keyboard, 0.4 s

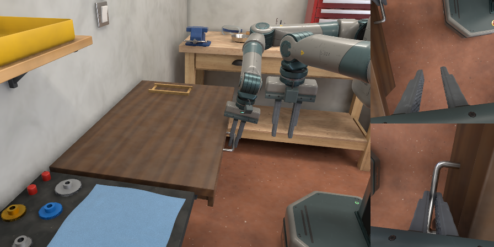R 197 613 1053, -16 99 4, -97 -17 20, 12. L 290 421 790, 2 99 10, 98 0 -22, 35. Base. Camera 1333, 0 45 89, 100 -1 0

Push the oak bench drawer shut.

R> z15
